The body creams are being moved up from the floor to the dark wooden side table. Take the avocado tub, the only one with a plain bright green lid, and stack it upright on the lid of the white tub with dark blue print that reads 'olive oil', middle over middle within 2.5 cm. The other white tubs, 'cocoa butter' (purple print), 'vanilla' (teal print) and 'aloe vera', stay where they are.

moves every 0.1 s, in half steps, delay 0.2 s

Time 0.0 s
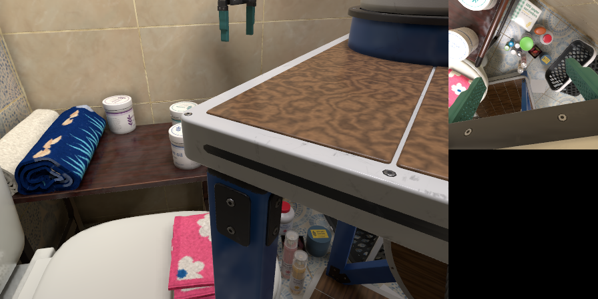C530 R509534463500600500558500581110

hold
R505510496500504500500
R512526489500510500500
R521546482500516500500
R528566474500518500500
R535582469500520500500
R536590468500524500500
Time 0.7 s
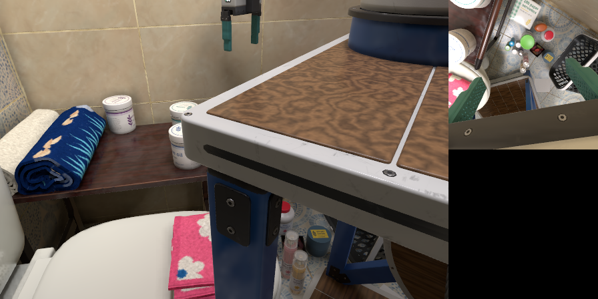C530 R512542460500600500566500575110

R535596469500526500500
R533596471500526500500
R531598472500526500500
R528600474501526502500
R525600476503526500500
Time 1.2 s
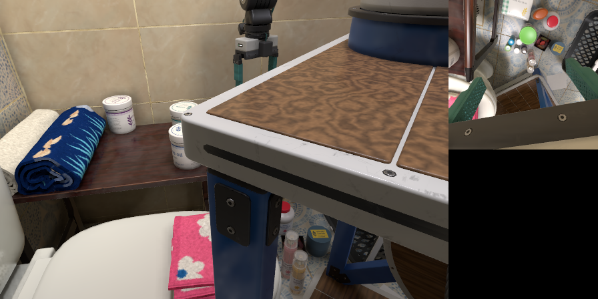C530 R522568452500600499581500558110

R523600480502528499500
R518602484500526500500
R515604486500524500500
R512604489500524500500
R508604491500522500500
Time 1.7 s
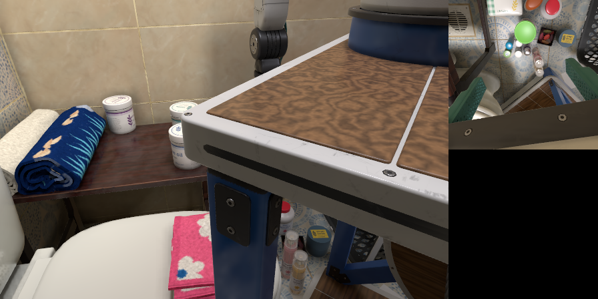C530 R528596446500600500594500535110

R505604496500518500500
R502604499501516502500
R500606500503512500500
R500606500
R500606500500502500500
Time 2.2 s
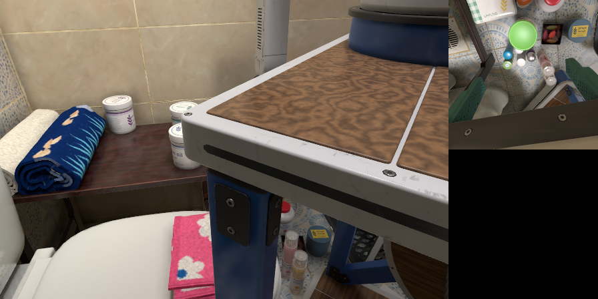C530 R530626445500600500598500517110

R500604500
R500596500
R500586500
R500568500
R500550500
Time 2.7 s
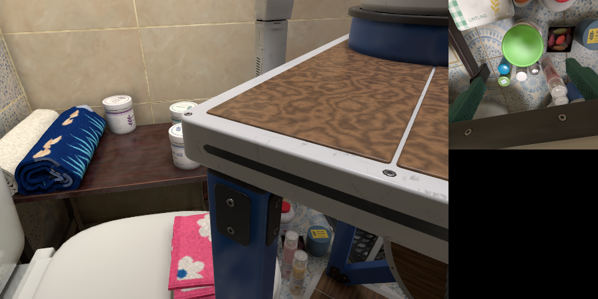C530 R530655445500600499599500516110

R500530500
R499512498
hold
hold
R501502502
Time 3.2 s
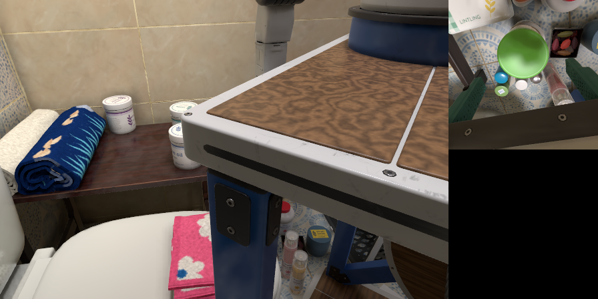C530 R530665445500600500599500516110

R502516506
R503534510
R501554512
R500570510
R501574504
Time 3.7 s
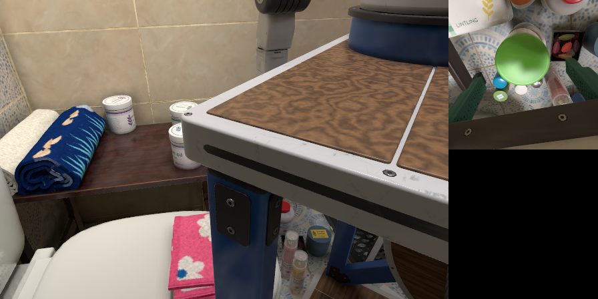C530 R530670446500600500599500516110

R501568502
R501552502
R500536500
R500518500
hold
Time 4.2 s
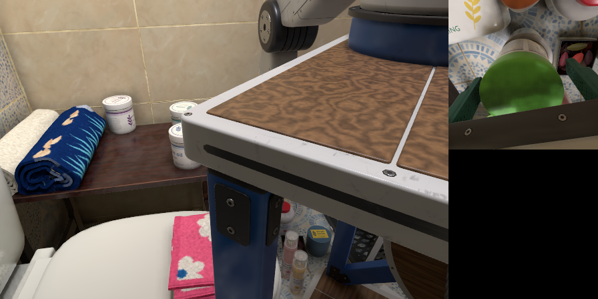C530 R530688447500600499599500516110

R498500501
R498500501500500500460
R500500500500500500460
R500498500500500500460
hold
R500500500
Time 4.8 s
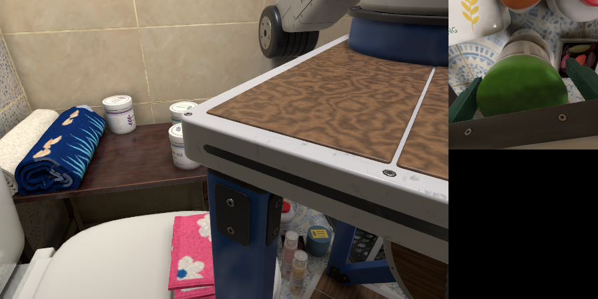C530 R530689447500600500599500516110

R500500500500500500460
R500498500500500500490
R500486500500500500490
R500468500500500500490
R501446502
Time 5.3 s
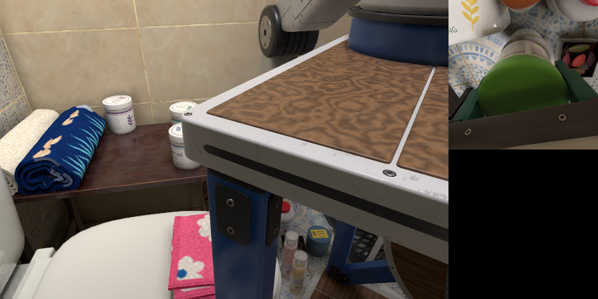C530 R530689447500600500599500516084

R500430500
R498424501
R500426500
R500436500
R500452500
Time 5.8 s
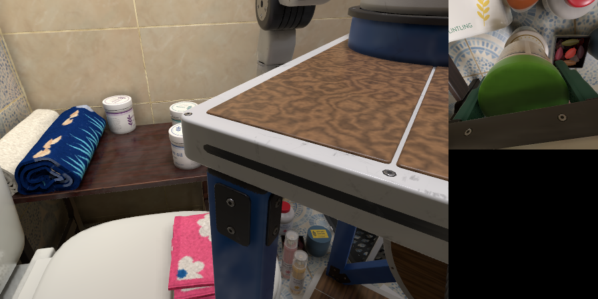C530 R530674447500600500599500516084

R500474500
hold
hold
hold
R500474500
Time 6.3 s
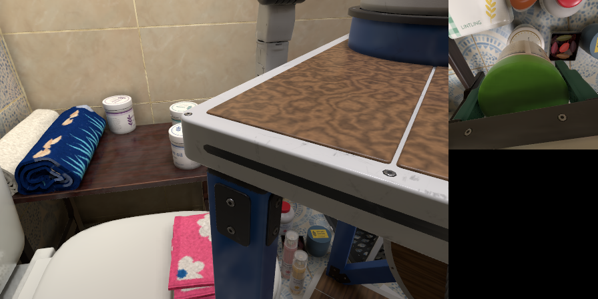C530 R530664447500600500599500516084

R500448500
R500422503
R500404500500500500500
R500394500
R500390500
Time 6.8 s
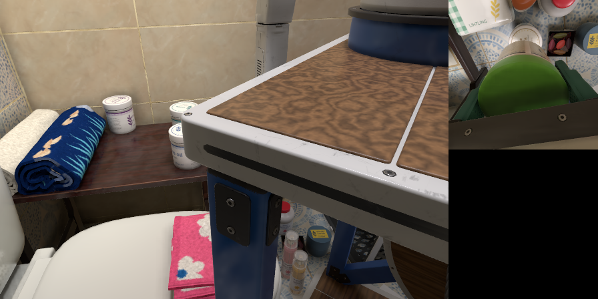C530 R530651447500600500599500516084

R500390500
R500390500
R502390499
R500390500
R497390500
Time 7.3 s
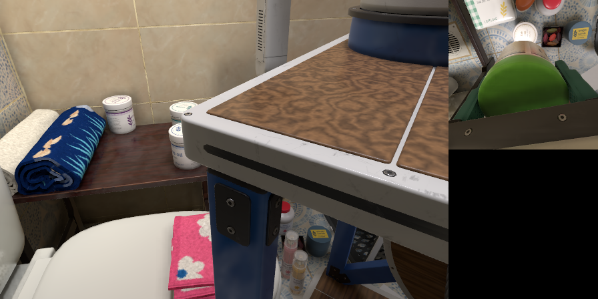C530 R530621447500600500599500516084

R494390499
R488390497
R480392493
R470396490
R458402487
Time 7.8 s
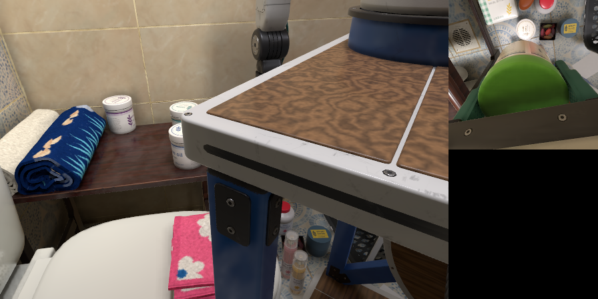C530 R528591447500600500599500516084

R442410483
R432420479
R421434474
R411446471
R402460468
